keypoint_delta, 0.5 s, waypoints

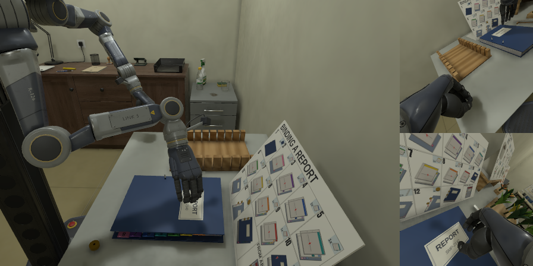R -20 462 500, 0 100 0, 42 0 -91, 32, tips 15 24 124, 21 70 125, 4 71 125, -13 71 122, -27 73 109. L -257 462 966, -14 96 -26, -96 -7 26, 0, tips 15 -42 124, 22 -51 126, 4 -49 125, -12 -51 122, -28 -53 109. Base. Camera 561, 0 48 88, 100 -1 0

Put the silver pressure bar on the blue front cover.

R500500501502499497498499505t500500500i500500500r500501500l500500500 L500500501495500502504501499t500497499i499503499m501500500l500500500 B504472444
